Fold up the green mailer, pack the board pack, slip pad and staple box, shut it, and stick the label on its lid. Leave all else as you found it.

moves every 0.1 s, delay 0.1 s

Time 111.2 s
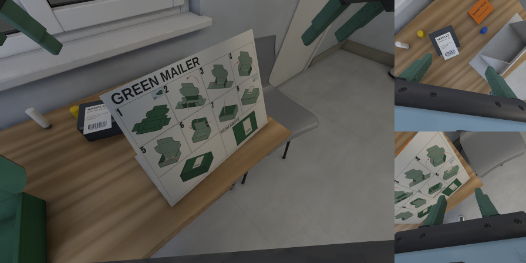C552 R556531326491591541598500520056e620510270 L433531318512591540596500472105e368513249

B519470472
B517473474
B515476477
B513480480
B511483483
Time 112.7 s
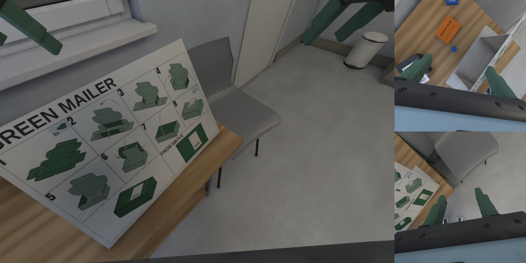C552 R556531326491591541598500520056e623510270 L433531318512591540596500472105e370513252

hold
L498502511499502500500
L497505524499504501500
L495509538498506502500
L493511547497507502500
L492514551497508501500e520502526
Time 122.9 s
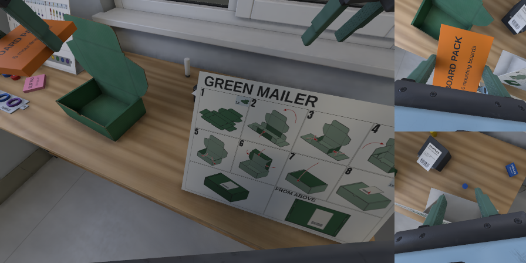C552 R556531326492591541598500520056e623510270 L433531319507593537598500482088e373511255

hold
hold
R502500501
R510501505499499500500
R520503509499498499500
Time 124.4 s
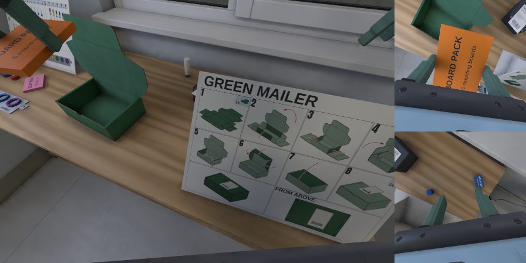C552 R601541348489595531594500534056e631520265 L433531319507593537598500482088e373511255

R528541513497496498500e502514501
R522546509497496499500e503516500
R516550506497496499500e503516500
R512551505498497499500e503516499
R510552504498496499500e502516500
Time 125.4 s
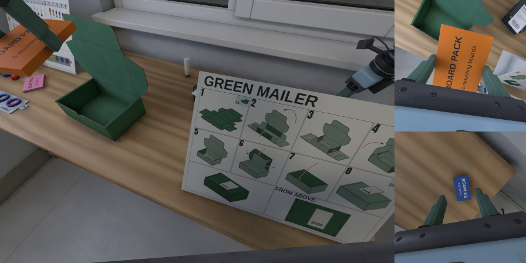C552 R618593355489597522589500545056e632537266 L433531319507593537598500482088e373511255

R499515500
R499505500
hold
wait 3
R500499500
hold
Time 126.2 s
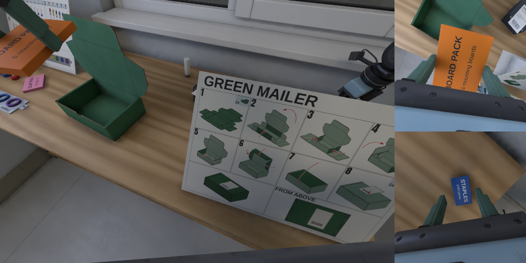C552 R618599355489597522589500545056e632540267 L433531319507593537598500482088e373511255

R501499500
hold
hold
R499509502500502500500
R499517504500504500500
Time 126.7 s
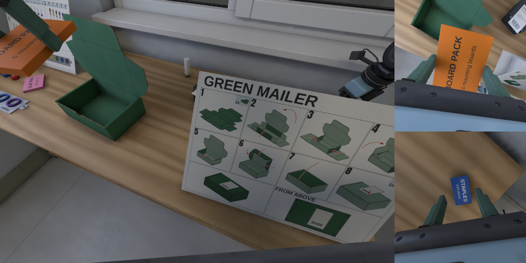C552 R618598355489597522589500545056e632540267 L433531319507593537598500482088e373511255

R499522503500504500500
R500521502e497503505
R500516501500501500500e498503502
R500510500e499503502
hold
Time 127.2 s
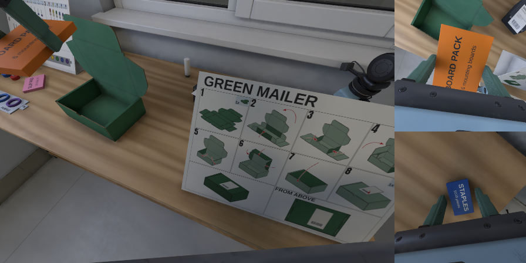C552 R618608356490597522592500540056e631542269 L433531319507593537598500482088e373511255

R500501500
hold
R500500500500500500471
hold
hold
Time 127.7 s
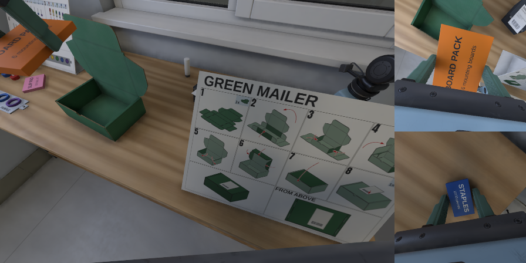C552 R618609356490597522592500540041e631543269 L433531319507593537598500482088e373511255

hold
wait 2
R500489500
R500476500
R500461500
R499451499
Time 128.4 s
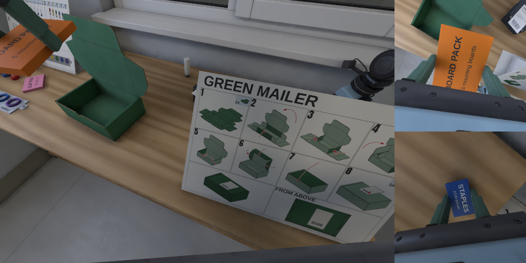C552 R618604356490597522592500540039e631541268 L433531319507593537598500482088e373511255

R496446499
R494446498e499479500
R493447497500501499500
R492447496500502500500
R491448496501503500500
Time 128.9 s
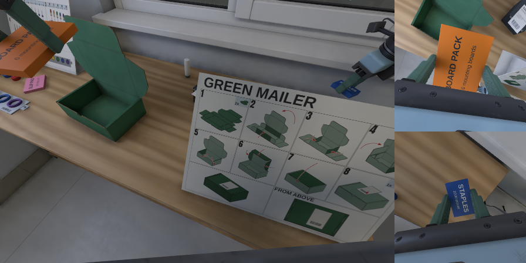C552 R616578355490597523592500540039e631533267 L433532319506593537598500482088e373511255

R490447497502505500500
R488448495502506501500e496480499
R484450492502506501500
R476454489502506500500
R469460486502506500500
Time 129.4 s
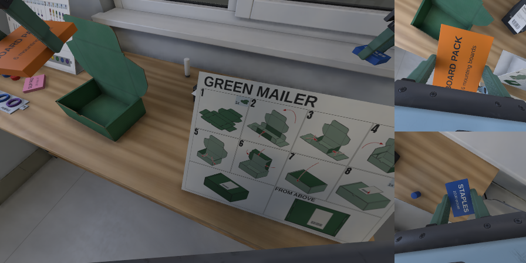C552 R610552353491596526595500532039e630523267 L433532319507593537598500482088e373511255

R462471482502506501500
R457479480503506501500e498489498
R454487478503506501500e498490498
R453492477502506501500e496491501
R452495477502506501500e494492504
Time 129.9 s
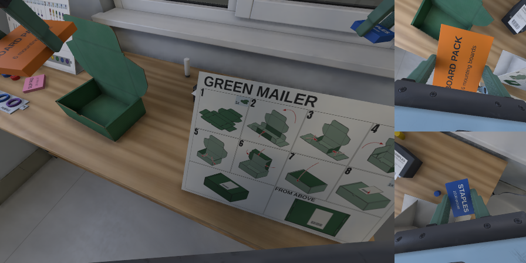C552 R589534342495595532598499520039e628516267 L433531319507593537598500482088e373511255

R452495477502505502500e491490506
R452495476502505502500e489488507
R454496477502506501500
R462496482502505501500
R473498487501503501500
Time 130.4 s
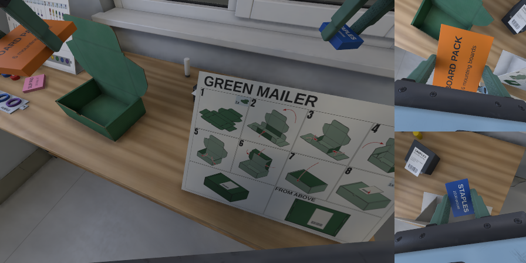C552 R565532331497593536599500511039e623510270 L433531319507593537598500482088e373511255

R486499493
hold
hold
hold
hold
B500501499
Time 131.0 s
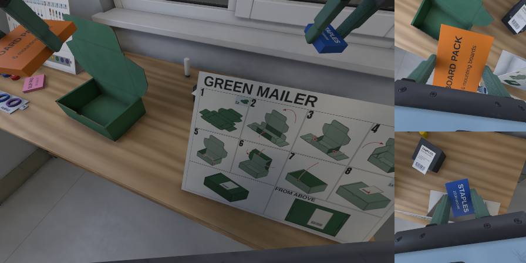C552 R556531326497593537600500507039e620508272 L433531319507593537598500482088e373511255

B500503498
B500505498
B500508497
B500510495
B500512494
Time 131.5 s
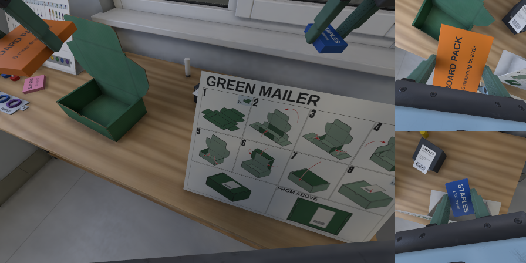C552 R556531327497593537600500507039e620508272 L433531319506593537598500482088e373511255

B500513493
B499515493
B499517492
B500520490
B500522489
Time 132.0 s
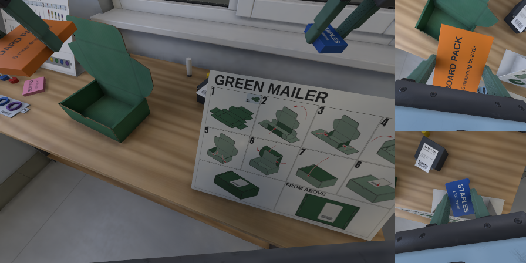C552 R556531327497593537600500507039e621508273 L433531319506593537598500482088e374511255

B500523489
B500525488
B500527487
B500528486
B500530485
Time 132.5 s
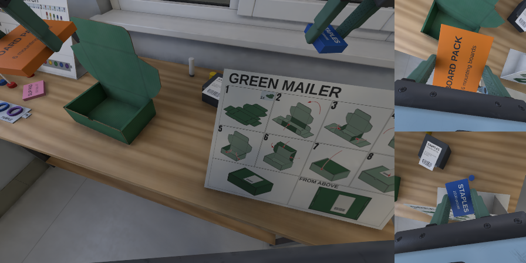C552 R556531327497593537600500507039e621508273 L433531319506593537598500482088e374511255

B500531484
B499532484
B499534484
B500535483
B500536482
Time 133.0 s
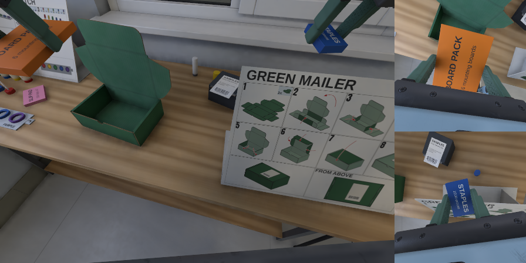C552 R556531327497593538600500507039e621508273 L433531319506593537598500482088e375511255

B500537482
B500538481
B500539481
B500540481
B500540481
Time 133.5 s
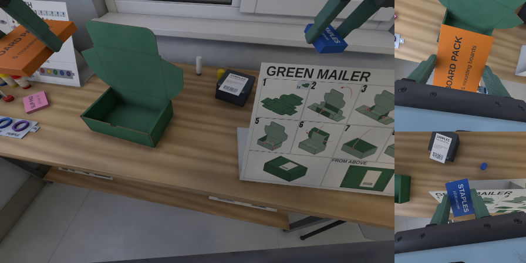C552 R556531327497593538600500507039e620508272 L433531319506593537598500482088e373511255

B500540480
B500541480
B500541480
B500541480
B500541479
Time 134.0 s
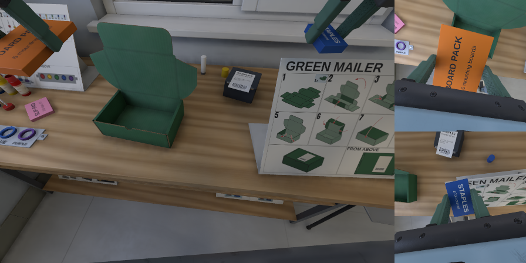C552 R556531327497593538600500507039e622508273 L433531319507593537598500482088e375511254

B500541479
B500541480
B500540481
B500540481
B499539481
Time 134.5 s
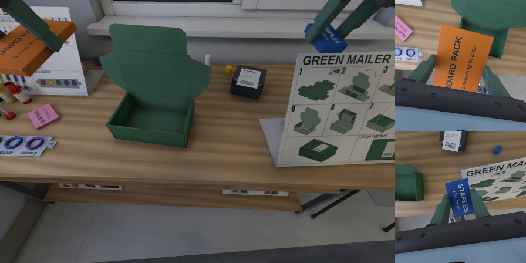C552 R556531326497593538600500507039e622508273 L433531319507593537598500482088e375511254

B499539481
B500538481
B500537481
B500536482
B500535483
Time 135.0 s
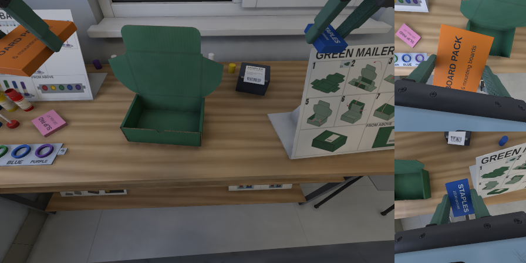C552 R556531326497593537600500507039e622508273 L433531319507593537598500482088e375511254

B500534484
B500532484
B500531485
B500530485
B500528486
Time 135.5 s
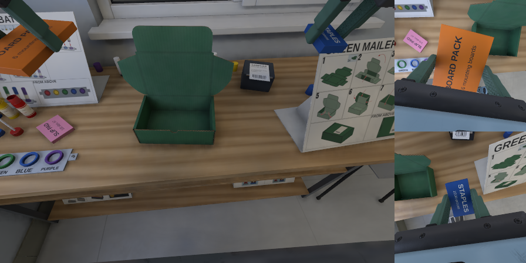C552 R556531326497593537600500507039e621508273 L433531319507593537598500482088e374511255

B499526487
B499525488
B500523489
B500521490
B500520490
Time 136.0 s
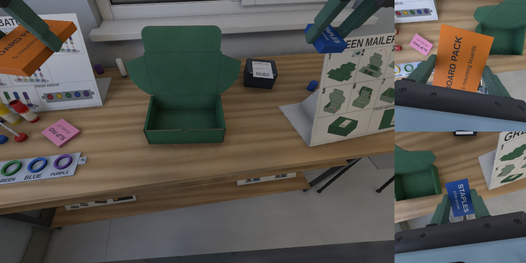C552 R556531327497593538600500507039e620508272 L433531319507593537598500482088e373511255

B500518491
B500515492
B500513494
B500511495
B500509495
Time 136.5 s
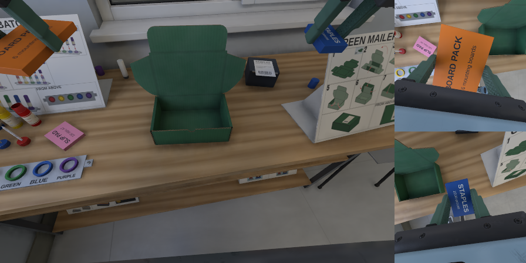C552 R556531326497593537600500507039e620508272 L433531319507593537598500482088e374511255

B499507496
B499505498
B500503499
hold
hold
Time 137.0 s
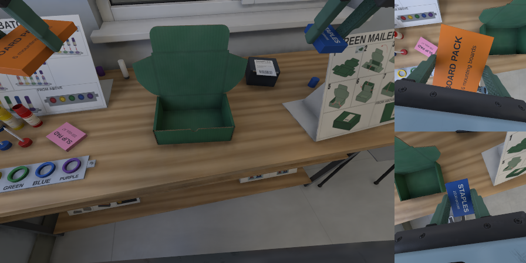C552 R556531327497593538600500507039e620508272 L433531319507593537598500482088e373511255

hold
hold
hold
hold
L508506503
L518513506
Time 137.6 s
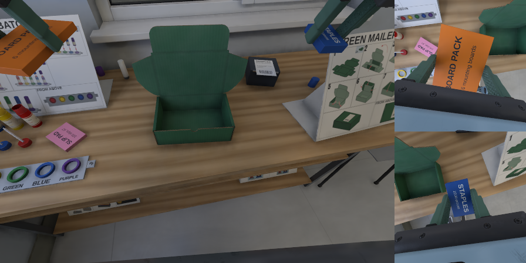C552 R556531326497593537600500507039e620508272 L433531319507593537598500482088e373511255

L529522510
L536527513
L539530514499498500500
L539529514498495500500e527499527
L539529513497494500500e530499527
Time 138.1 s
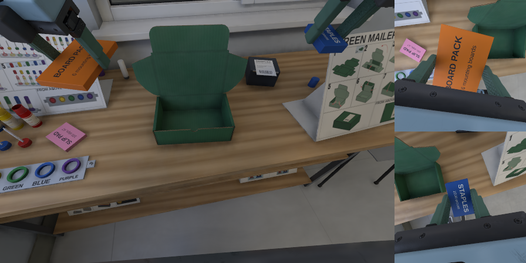C552 R556531326497593537600500507039e620508272 L448543324506593536599500483088e381513266

L539529513497494500500e532502527
L539530513497494500500e534506527
L539530514497494500500e536508526
L539530514497495500500e537510524
L539530513497495500500e537511521
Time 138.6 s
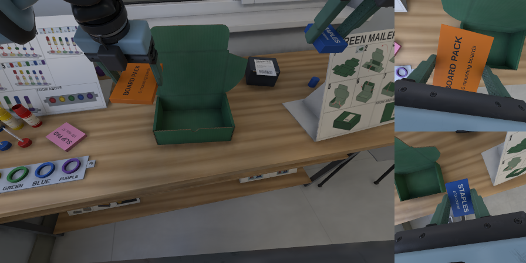C552 R556531326497593537600500507039e620508272 L469559331502595530600500495088e399514280

L538530513497494500500e540510519
L538529513497494500500
L539529514498496500500
L536532515499497500500
L525536516
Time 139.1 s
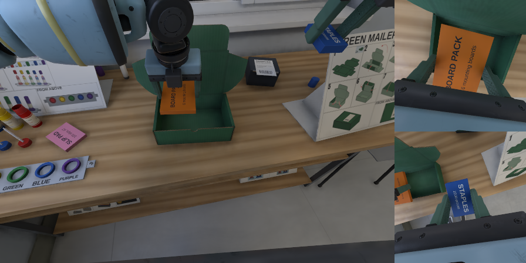C552 R556531326497593537600500507039e620508272 L490575339499597525600500504088e421521291

L512541515
L503546510500500499500e508523504
L500548504
L499540501
L499530499
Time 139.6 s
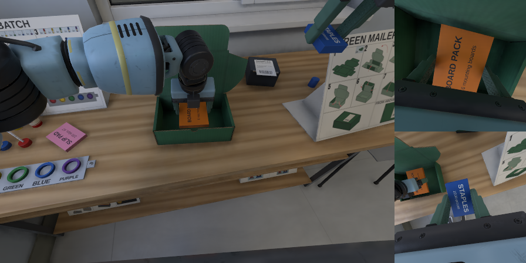C552 R556531326497593537600500507039e620508272 L498596344499597524600500506088e431534294

L500519500
L500512500
L500508500
L500506500
hold
